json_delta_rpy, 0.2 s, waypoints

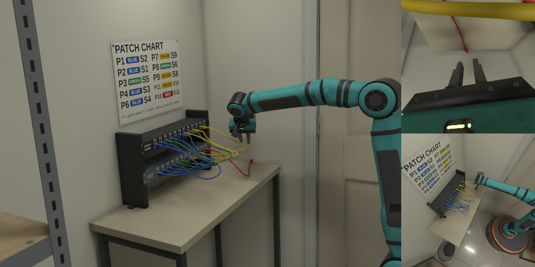R 760 -130 139, 23 -52 -82, 92 40 1, 23. Camera -175 1374 599, 60 -76 -23, -79 -61 -6

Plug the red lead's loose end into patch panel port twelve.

{"arm": {"position": {"x": -16.0, "y": -3.5, "z": -2.1}, "rotation": {"roll": 2.1, "pitch": 1.5, "yaw": -12.5}}}
